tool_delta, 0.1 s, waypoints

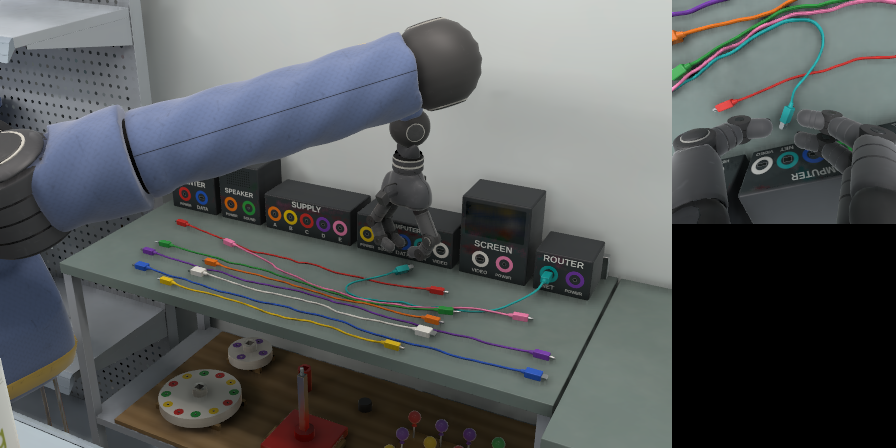R 122 770 1508, -3 100 0, -69 -2 72, 27, tips 0 -25 158, 15 24 160, -15 24 160. Base. Camera 824, -1 42 91, 100 2 0

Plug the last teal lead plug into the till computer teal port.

R496505515501497518501t500499500i500501500m500500500 B500500500
